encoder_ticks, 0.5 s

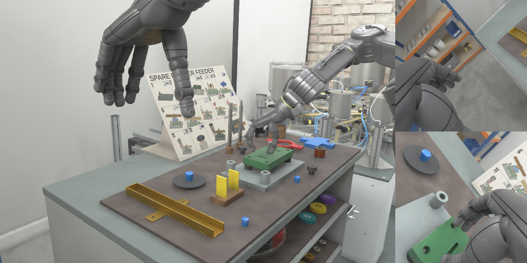R joints 104 39 -116 126 48 -59 84, 468 -69 91, 2 1 -100, 95 32 2, 38, tips 13 13 105, 20 62 105, 6 65 105, -8 33 55, -18 32 50. L joints 60 131 -39 122 120 -64 3, 300 455 324, 0 0 -100, -100 0 0, 81, tips 13 10 103, 18 -89 104, 3 -90 105, -11 -90 102, -24 -88 86. Torso joints 716. Base. Camera 29 688 397, 64 -71 -29, -75 -67 0
3231,2497,729,3482,2595,1375,3004,38,13,13,105,20,62,105,6,65,105,-8,33,55,-18,32,50,2728,3543,1603,3434,3409,1317,2078,81,13,10,103,18,-89,104,3,-90,105,-11,-90,102,-24,-88,86,716,0,0,2048

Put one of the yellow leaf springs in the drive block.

3260,2419,727,3408,2701,1580,2754,14,14,29,103,19,53,104,6,52,104,-8,33,55,-18,32,50,2728,3543,1605,3433,3410,1316,2078,81,13,10,103,18,-89,104,3,-90,105,-11,-90,102,-24,-88,86,716,0,0,2048
